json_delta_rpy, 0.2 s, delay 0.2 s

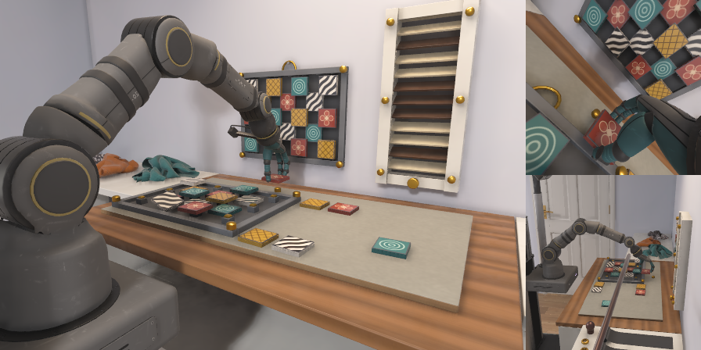R 663 40 71, 1 0 -100, 100 -3 1, 51, tips 12 7 105, 17 70 105, 3 71 105. Base. Camera -126 -440 270, 82 54 -21, 55 -84 -1

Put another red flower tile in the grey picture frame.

{"arm": {"position": {"x": -25.8, "y": 42.2, "z": 0.1}, "grip": 0.46}}
